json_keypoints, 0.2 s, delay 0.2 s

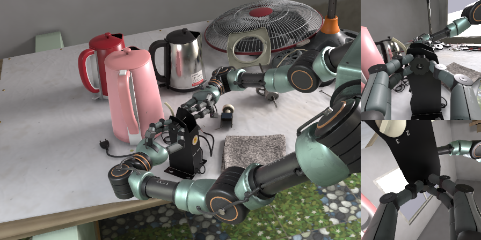R 606 -75 179, -1 100 7, -95 -3 30, 6, tips 0 -3 143, 12 22 147, -12 18 146. L 600 15 184, -2 -100 3, -98 1 -18, 24, tips 0 21 145, 12 -21 146, -12 -20 146. Camera -48 902 1004, 47 -66 -58, -85 -52 -9
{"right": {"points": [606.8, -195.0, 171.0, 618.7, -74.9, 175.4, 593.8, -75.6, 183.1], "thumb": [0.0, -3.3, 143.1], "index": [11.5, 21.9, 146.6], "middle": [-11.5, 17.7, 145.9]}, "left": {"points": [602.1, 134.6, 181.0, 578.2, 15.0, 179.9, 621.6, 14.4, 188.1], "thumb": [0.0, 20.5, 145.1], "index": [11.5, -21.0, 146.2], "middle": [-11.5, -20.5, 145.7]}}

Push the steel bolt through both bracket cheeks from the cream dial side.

{"right": {"points": [598.8, -191.7, 167.0, 610.1, -71.9, 169.1, 594.6, -72.3, 181.8], "thumb": [0.0, 11.8, 134.8], "index": [11.5, 22.3, 146.7], "middle": [-11.5, -7.7, 134.5]}, "left": {"points": [601.9, 131.2, 181.5, 585.2, 11.5, 181.9, 614.3, 11.1, 187.3], "thumb": [0.0, -8.2, 132.0], "index": [11.5, 3.8, 136.3], "middle": [-11.5, 2.3, 136.9]}}
